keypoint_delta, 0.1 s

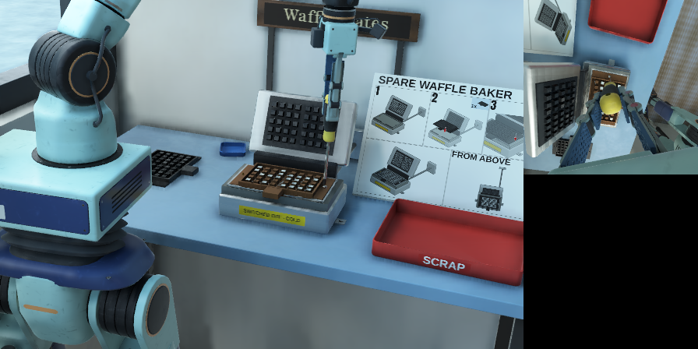R 160 454 1455, -1 100 0, 13 0 -99, 31. Base. Camera 713, 1 39 92, 100 -4 0

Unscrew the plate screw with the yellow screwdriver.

R498500501522500487481500510
